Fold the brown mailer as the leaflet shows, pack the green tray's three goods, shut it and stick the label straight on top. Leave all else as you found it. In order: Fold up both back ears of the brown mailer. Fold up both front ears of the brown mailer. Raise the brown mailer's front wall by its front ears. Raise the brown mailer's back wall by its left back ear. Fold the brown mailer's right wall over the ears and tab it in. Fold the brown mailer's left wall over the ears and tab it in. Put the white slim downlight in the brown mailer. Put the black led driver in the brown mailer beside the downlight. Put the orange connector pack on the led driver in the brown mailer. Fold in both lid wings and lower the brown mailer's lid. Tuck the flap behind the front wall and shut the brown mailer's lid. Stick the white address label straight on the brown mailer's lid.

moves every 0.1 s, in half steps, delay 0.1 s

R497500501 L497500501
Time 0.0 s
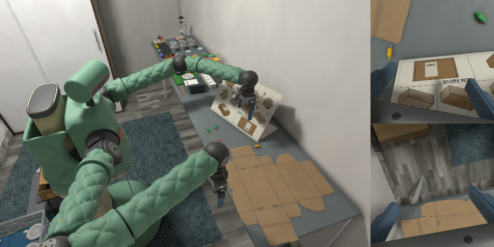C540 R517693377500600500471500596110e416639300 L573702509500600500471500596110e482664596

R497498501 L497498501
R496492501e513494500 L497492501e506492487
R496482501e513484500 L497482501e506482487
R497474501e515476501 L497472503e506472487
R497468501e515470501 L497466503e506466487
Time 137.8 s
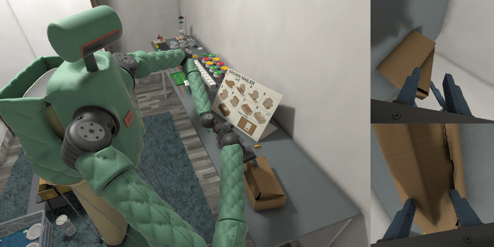C540 R566719425546588507413547487056e510676299 L560715463575526439536407504036e484660610

R491514497496500530500 L458496600501498490500
R491514497495500532500 L461496599501496490500
R492516499495500534500e524488523 L459496598501496490500
R494516500495500534500 L458496600503498491500
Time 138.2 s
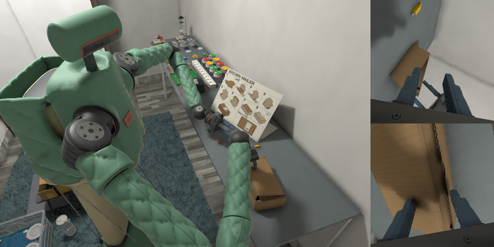C540 R564721424527596504405527486056e512675301 L552713485578521441529404504036e461653623

R494520500496500526500 L458496600503498492500
R496522499496500518500 L457496597500498494500
R496520499498500512500 L456496599500498494500
L457498597502498494500
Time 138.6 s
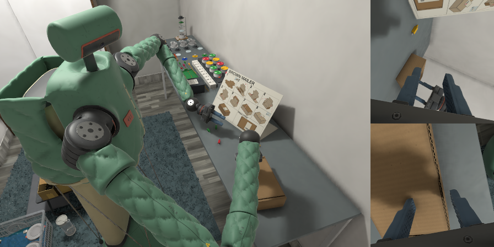C540 R563725424507600501401507485055e516675305 L543712507580517443523403503036e439641631

R498490499 L455500595502498494500
R502468494 L455498597501498496500
R520448471501500498500 L454498599501498498500
R536444444 L454498594501498498500e434444503
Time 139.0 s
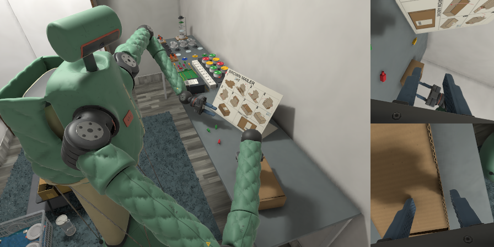C540 R563722424505600501401505485055e516674306 L533712529582515444519402502036e422627634

R548456425501500498500 L453500596e435448497
R558468416501500498500 L453500596e438448496
R557478418501500498500 L454500592500498500500
R556478420501500496500 L453500596499498502500
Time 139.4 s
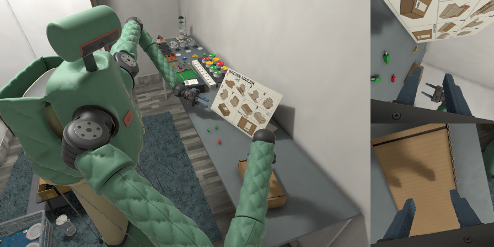C540 R573712410506600501401507485055e513666297 L523711550582514445519402502036e408615634

R546482431 L450502597
R537484447499500497500 L450502597
R525490464 L452502598500498500500
R514494477 L453500596e468462489
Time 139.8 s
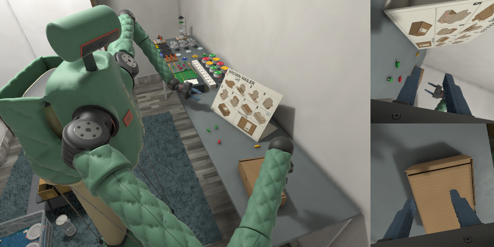C540 R584708395508600502401508485055e509662290 L513711571583515446520402502036e398603632

L453500596
R499500496 L453500596499500502500
L451502595
L451502595499498502500e484478492
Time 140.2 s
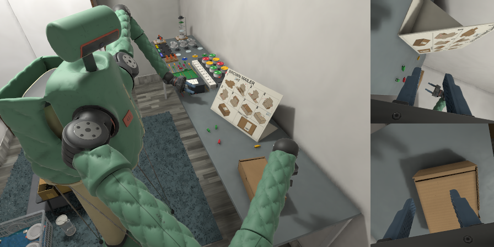C540 R586707393508600501401508485055e508661289 L503711592583516446520402503036e393595630

L453502596
L454500594500498500500
L450500597
L451500595e497490497
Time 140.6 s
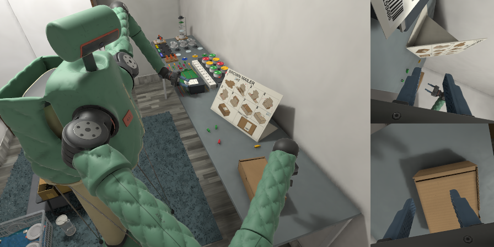C540 R586707393508600501401508485055e508661289 L493711614583516447521402504036e392591628

L454500594499498502500e494498498
L453500596
L454506592500498500500
L461514584501498498500
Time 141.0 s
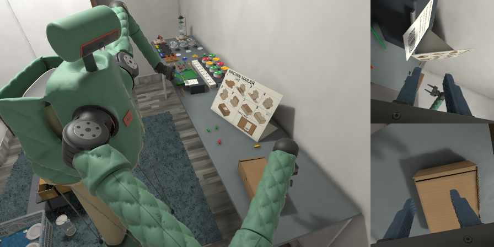C540 R586707393508600501401508485055e508661289 L483711635583517447523403504036e392591628

L482532553502494494500
L502548520503492492500
L511542499503494492500e512536508
L508526494
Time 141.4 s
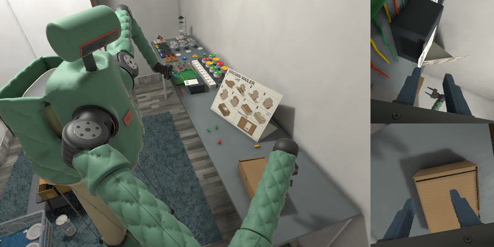C540 R586707393508600501401508485055e508661289 L479717647586515450519402504036e397598631

L501510496
L499504496
hold
hold
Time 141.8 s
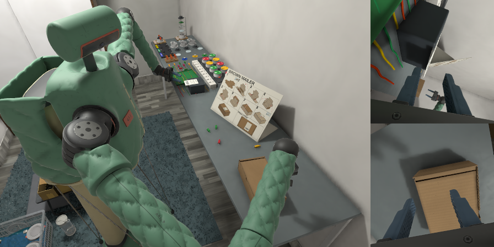C540 R586707393508600501401508485055e508661288 L480721647586514451517402503036e397601631

hold
hold
R499502497 L497500497
R497502495 L497500495
R497502495
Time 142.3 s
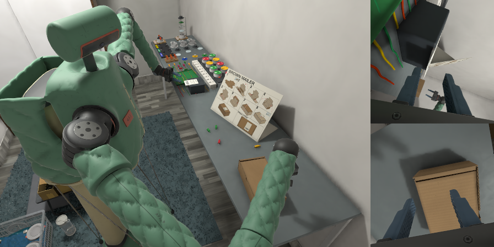C540 R586707392508600501401508485055e508661289 L480721647586514451517402503036e398601631

hold
hold
L504504495
L511506491
L522510484501498498500
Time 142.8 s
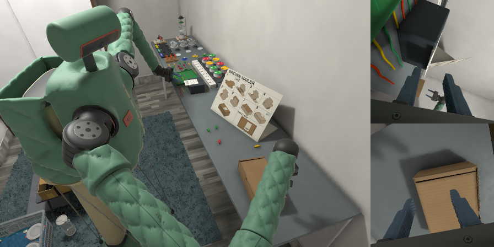C540 R586707392508600501401508485055e508661288 L480721646586514451517402503036e398601631

L530514479
L530510479
L527504482
L519502487
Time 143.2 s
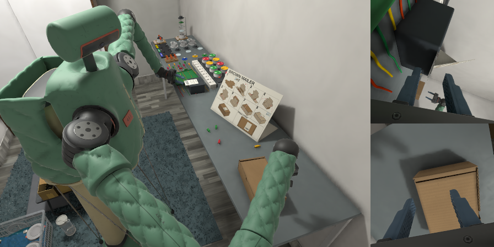C540 R586707392508600501401508485055e508661288 L486723643587513452517401503036e400604632

L511500491
hold
hold
hold
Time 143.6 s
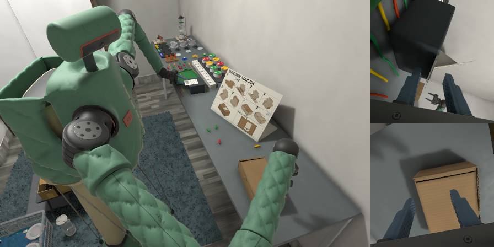C540 R586707392508600501401508485055e508661288 L490723641587513452517401503036e400604632

R498502499501500498460 L499500497500500500464
R498502499501500498460
R499502497500500500460
R499500497500500500472
hold
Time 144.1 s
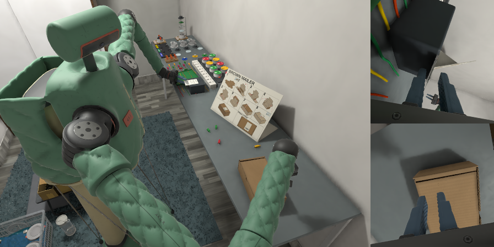C540 R586707392509600501401509485009e508661288 L490723641587513452517401503010e400604632

L498502499
hold
hold
L493492502
L488478504
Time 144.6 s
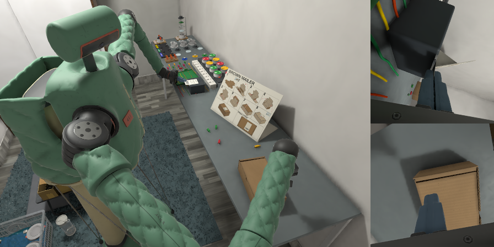C540 R586707392509600501402509485000e508661288 L490723641587513452516401504000e400604632

L476456509e466458489
L476444502e458454486
L494452468
L518470428500502500500
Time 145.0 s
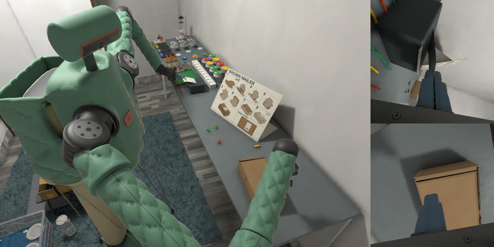C540 R586707392509600501402509485000e508661288 L486715642587513452517401503000e394597630

L535484408
L542496400500502500500e492494497
L542502400500504500500e494502500
L541502398e497508501
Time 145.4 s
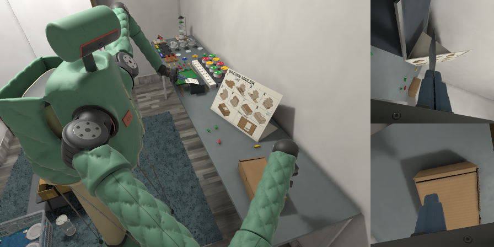C540 R586707392509600501401509485000e508661288 L493711625586513452517402503000e392593629

L538500399
L539498397500502500500
L540500400500504500500
L543502396e516524508
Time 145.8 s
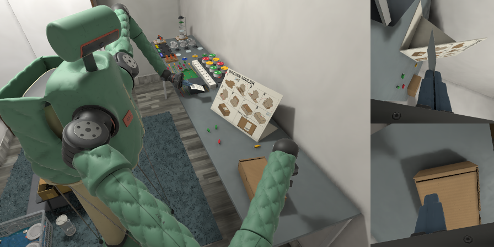C540 R586707392509600501402509485000e508661288 L502711603586513450517402503000e392595629

L542502400500502500500e510530508
L539500401
L541500398500504500500
L541500398
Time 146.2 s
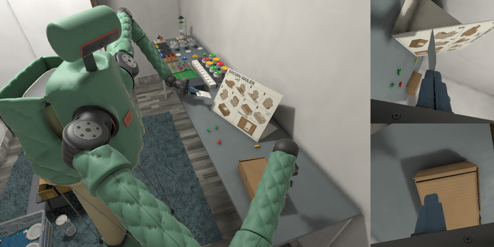C540 R586707392509600501402509485000e508661288 L511711581585513449517402503000e396602631

L540502400
L541502398500502500500
L541500398
L540500400500502500500
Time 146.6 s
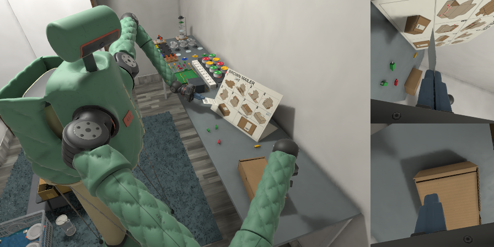C540 R586707392509600501402509485000e508661288 L521711559584514447517402503000e404611633

L539500401501504498500
L538500399
L539502397
L536502398
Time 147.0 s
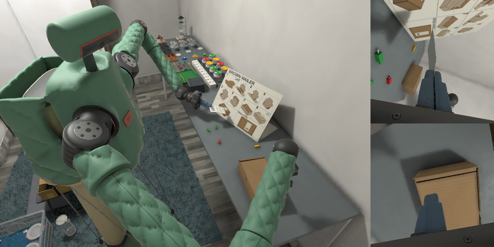C540 R586707392509600501402509485000e508661288 L530711537583513446517401502000e417623634

L534502398500502500500
L534500400
L533500397e591564480
L533502397e601558475
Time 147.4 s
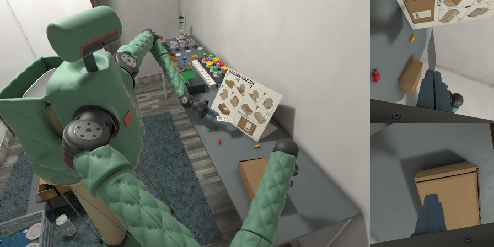C540 R586707392509600501402509485000e508661288 L538711515582513445517401502000e433637632

L532500399e599560468
L529502396e599562464
L529502396e601562456
L527502400e601556450
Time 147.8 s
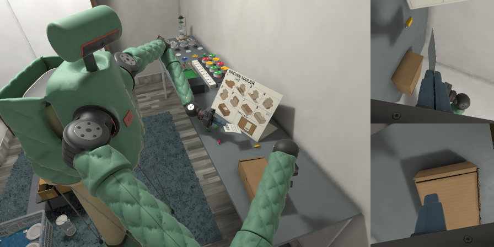C540 R586707392509600501402509485000e508661288 L546711492582513445517401502000e454651626

L528500398e603554444
L527500400e603548438
L527500395e606548428
L527502400e601540424
